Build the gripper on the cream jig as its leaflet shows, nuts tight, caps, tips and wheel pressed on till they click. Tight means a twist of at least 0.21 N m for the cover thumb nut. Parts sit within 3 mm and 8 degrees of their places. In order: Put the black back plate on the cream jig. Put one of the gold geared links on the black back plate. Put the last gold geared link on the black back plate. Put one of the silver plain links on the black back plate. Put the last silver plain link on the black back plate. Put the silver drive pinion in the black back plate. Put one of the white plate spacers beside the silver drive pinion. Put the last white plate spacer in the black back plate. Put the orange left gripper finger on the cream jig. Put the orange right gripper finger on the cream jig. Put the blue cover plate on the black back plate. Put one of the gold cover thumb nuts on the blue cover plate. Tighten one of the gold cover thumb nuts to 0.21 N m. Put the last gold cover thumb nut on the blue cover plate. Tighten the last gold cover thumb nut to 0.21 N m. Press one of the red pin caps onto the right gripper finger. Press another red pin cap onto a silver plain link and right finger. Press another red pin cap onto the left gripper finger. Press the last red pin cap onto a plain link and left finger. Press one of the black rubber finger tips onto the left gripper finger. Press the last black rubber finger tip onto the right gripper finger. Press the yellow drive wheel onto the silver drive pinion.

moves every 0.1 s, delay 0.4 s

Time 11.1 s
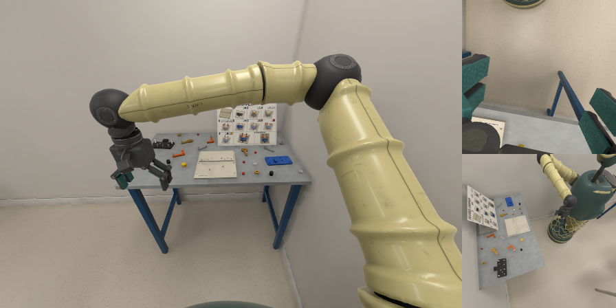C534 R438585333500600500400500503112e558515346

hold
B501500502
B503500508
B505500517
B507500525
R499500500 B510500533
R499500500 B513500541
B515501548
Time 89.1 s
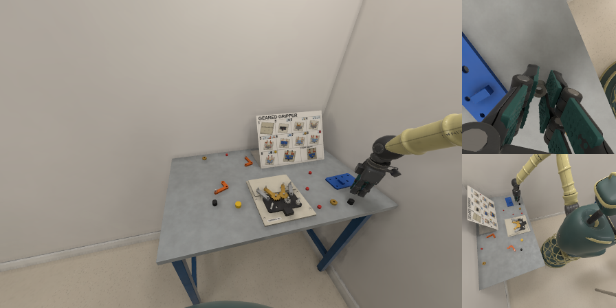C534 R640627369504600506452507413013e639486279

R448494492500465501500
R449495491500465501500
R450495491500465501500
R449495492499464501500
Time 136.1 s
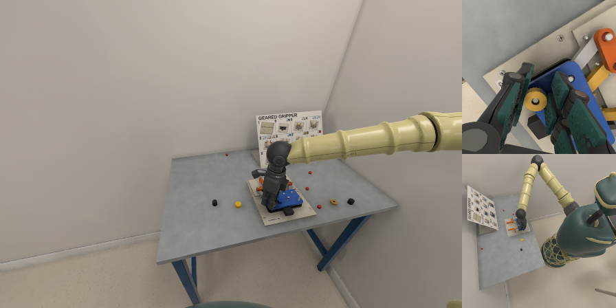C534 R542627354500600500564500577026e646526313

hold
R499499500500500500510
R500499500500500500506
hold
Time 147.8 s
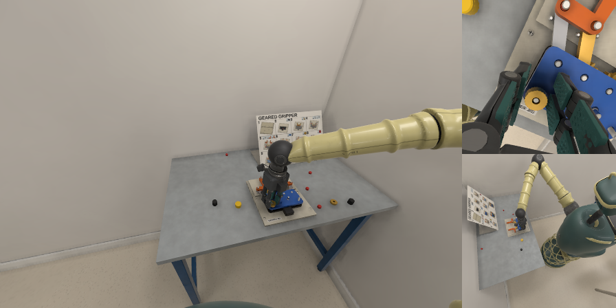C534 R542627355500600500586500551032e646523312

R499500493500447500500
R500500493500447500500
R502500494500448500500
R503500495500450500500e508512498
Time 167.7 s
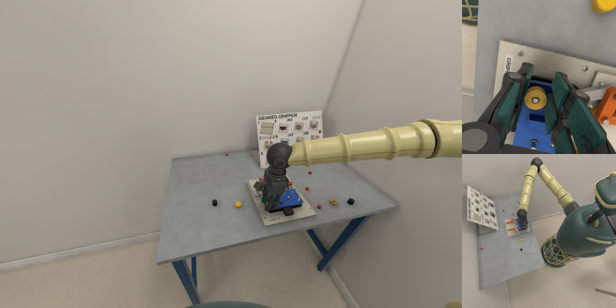C534 R541627352499600500493500600026e649531314

R505499503500553500500
R504499502500542499500
R502499501500521499500
hold
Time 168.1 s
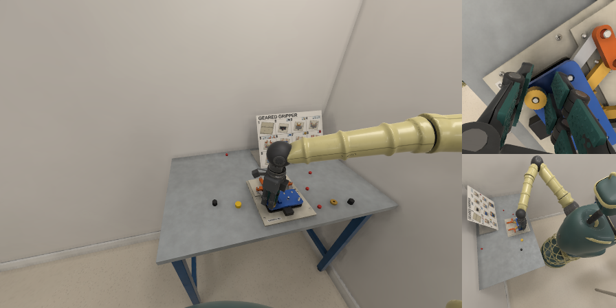C534 R542627354499600500567500574026e647527313

hold
R500499500500501500510
R500499500500501500504
R500500499500498500500
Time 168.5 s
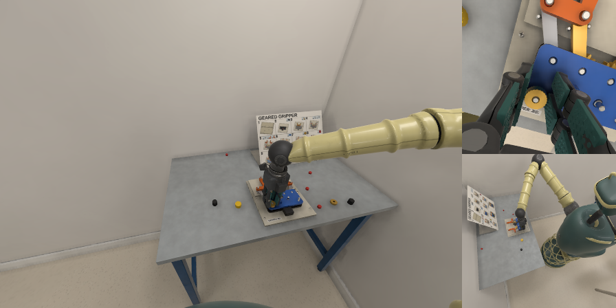C534 R543627356500600500596500527027e646523312

R500500496500485500500e505507499
R501499492500471500500
R502499492500464500500
R502500494500466500500
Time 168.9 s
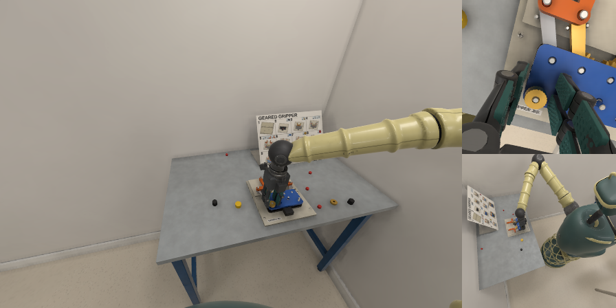C534 R543627356500600500597500526036e646523312

R501500497500479500500
R501500500500492500500
R500500501
hold
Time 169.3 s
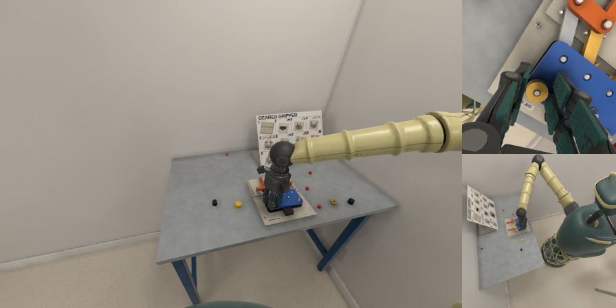C534 R544627353500600500581500559030e648526311

R500500501500500499469
hold
hold
hold
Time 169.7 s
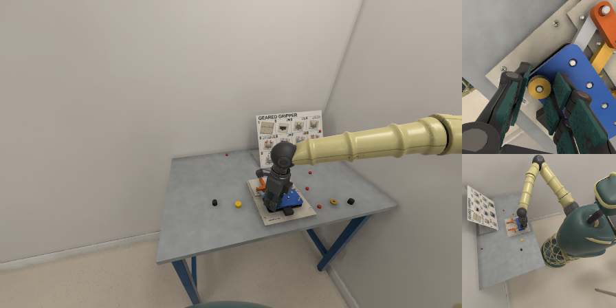C534 R544627352500600500568500573030e649527310

R499500501500503500500
R499500501500521501500
R499500501500538501500e498495499
R499500501501531500500
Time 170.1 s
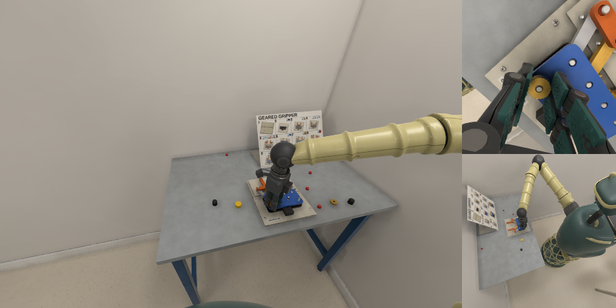C534 R544627352500600500568500573025e649526310

hold
R500500500500503500500
hold
R500500500500502500500
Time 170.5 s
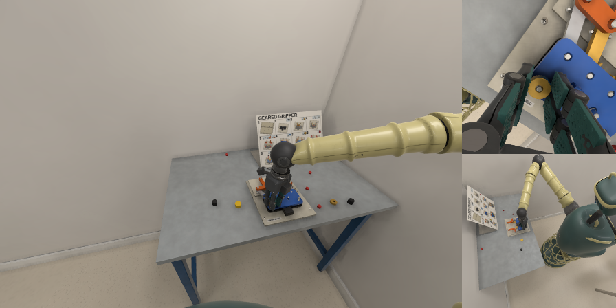C534 R544627352500600500586501551025e649525310

R500500500500506500500
R500500500500510500500
R500500500500509500500
hold
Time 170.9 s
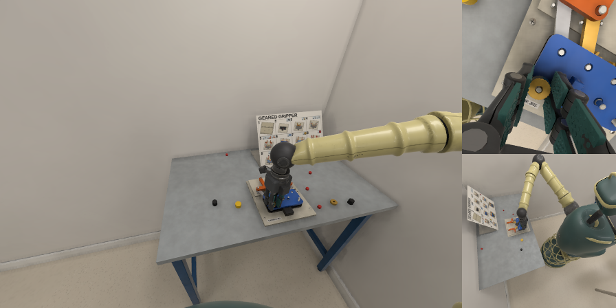C534 R544627352500600500591500541024e648525310

hold
R500500500500502500510
R500500500500502500507
hold
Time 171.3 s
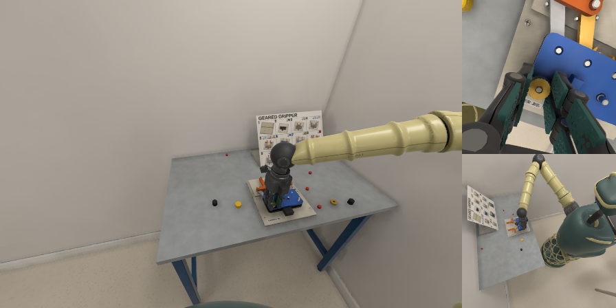C534 R544627352500600500595500533024e648524310

hold
R499499500
R499493500
R501485500500499500500
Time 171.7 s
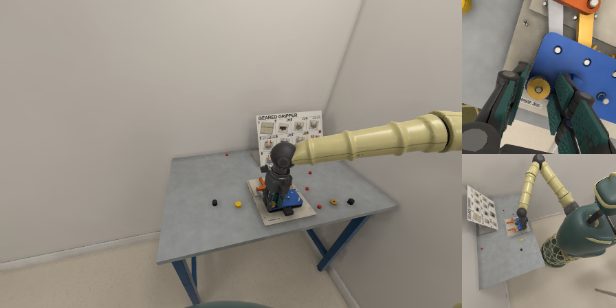C534 R544627352500600500595500531034e648524310

R507480501500494500500
R516480502500487500500
R531485504500476500500
R543490506500466499500e534523469
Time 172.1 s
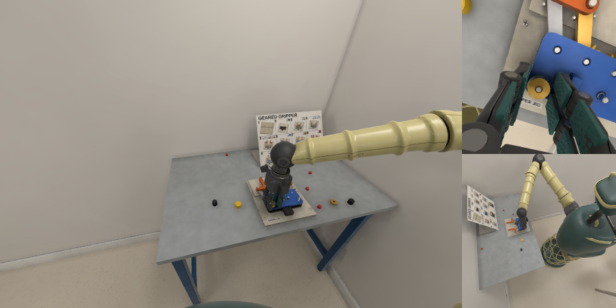C534 R544626352500600500595500530031e648523309

R549496506500461499500
R549500506500461499500e533534469
R548502507500461499500e530535470
R548503507500461499500
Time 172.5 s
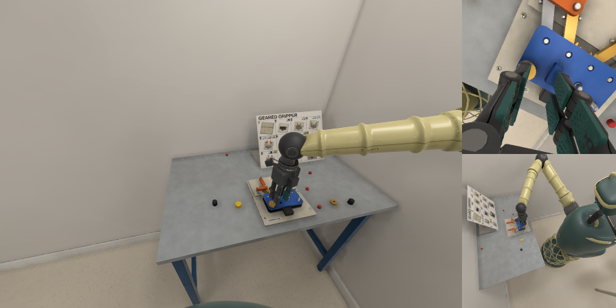C534 R552618353500600500587500550031e655524301

R549506506500461499500
R549509506500461499500
R549514506500461499500
R548517507500461499500
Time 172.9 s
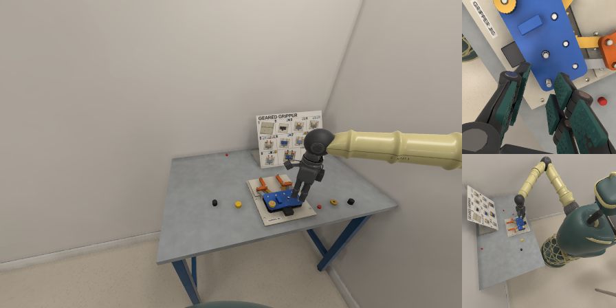C534 R573617357499600501545500589031e670539287

R546517506500462499500
R542516506500466499500
R535515505500472499500
R525511504501480499500
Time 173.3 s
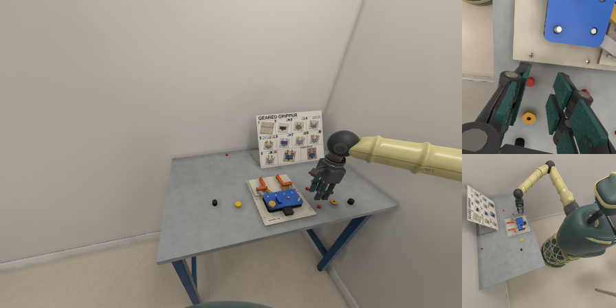C534 R594621360499600500487500599031e679550274

R515506503501488499500
R506503501500494499500
hold
hold
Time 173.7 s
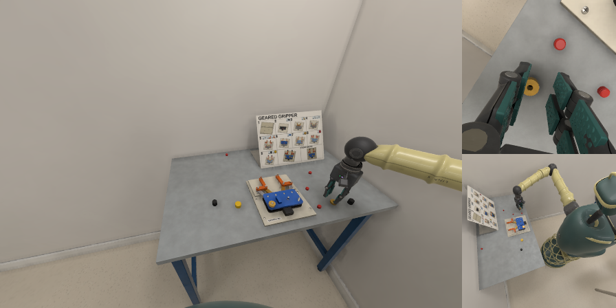C534 R612628362499600500440500580031e683558265

hold
hold
R499499500
R498499500
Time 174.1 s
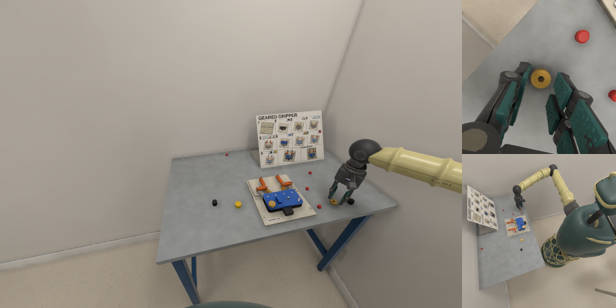C534 R617630363500600500431500572031e684559263

hold
hold
hold
R498507500500500500515
R497514500
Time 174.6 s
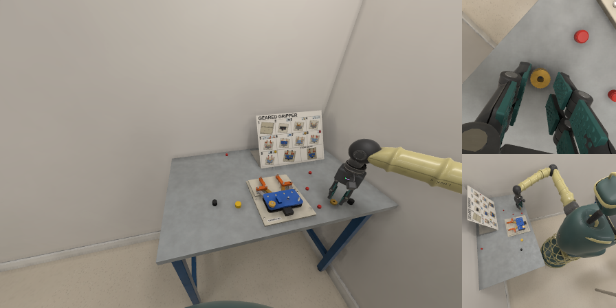C534 R616629363500600500431500573031e684559263

R498515500
R499511500
R499508500
R499506500
hold
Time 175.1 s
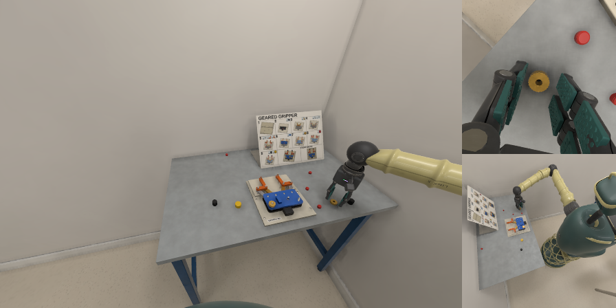C534 R616633363500600500431500573047e683559264

R500500499
hold
hold
R499500500500500500460
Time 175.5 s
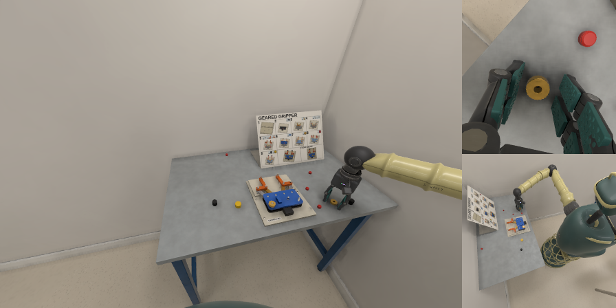C534 R616637363500600500431500573046e683560265

R499500500500500500460
R500499500500500500460
R500499500500500500468
hold
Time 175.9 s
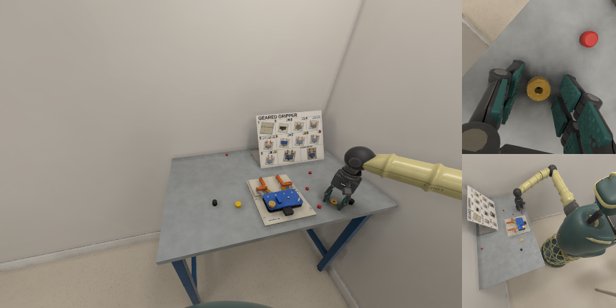C534 R616637363500600500431500573046e683560265

hold
R499499500
R499496500
R498492500500499500500
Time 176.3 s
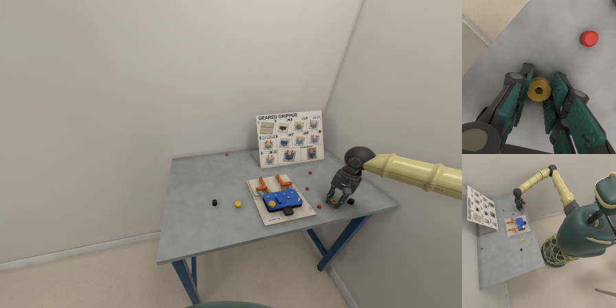C534 R616637363500600500431500573024e683560265

R493485499500495500500
R486479498500488499500
R473475498500477499500e495491513
R462476498500467500500e493487518
R457480497500463500500
